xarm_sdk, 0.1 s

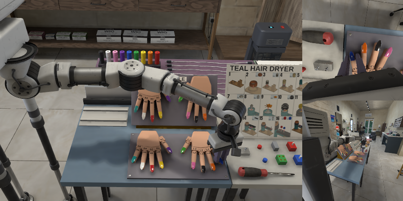R 933 -64 891, 0 0 -100, -91 -41 0, 19. Base. Camera 722 -694 1665, -6 77 -64, 100 9 2
arm.set_servo_cartesian([932.6, -64.3, 891.3, 179.9, -0.2, -66.0])
arm.set_gripper_position(150)
base.move(0.0, 0.0, 0.0)

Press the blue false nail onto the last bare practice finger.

arm.set_servo_cartesian([932.6, -64.3, 902.3, 179.9, -0.2, -66.0])
arm.set_gripper_position(212)
